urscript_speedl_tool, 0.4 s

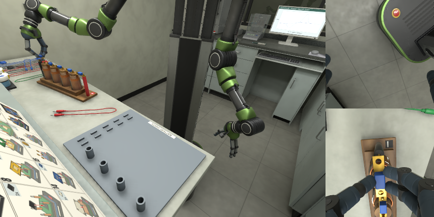R -686 312 953, 2 100 1, 45 -1 89, 9, tips 0 -13 145, 12 13 147, -12 13 146. L 380 663 656, -5 99 14, -41 -15 90, 126, tips 0 75 145, 12 -74 147, -12 -74 147. Base. Camera 1337, 3 56 83, 100 -6 0

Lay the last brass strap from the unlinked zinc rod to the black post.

speedl(in_tool([-0.001, 0.000, 0.003, -0.01, -0.01, -0.01]), a=5) # right
rq_move(255) # right
set_thumb([0.000, 0.000, 0.000]) # right
set_index([0.000, 0.000, 0.000]) # right
set_middle([0.000, 0.000, 0.000]) # right
speedl(in_tool([0.000, 0.000, 0.000, 0.00, 0.00, 0.00]), a=5) # left
rq_move(0) # left
set_thumb([0.000, 0.000, 0.000]) # left
set_index([0.000, 0.000, 0.000]) # left
set_middle([0.000, 0.000, 0.000]) # left
set_base([0.000, 0.000, 0.000])
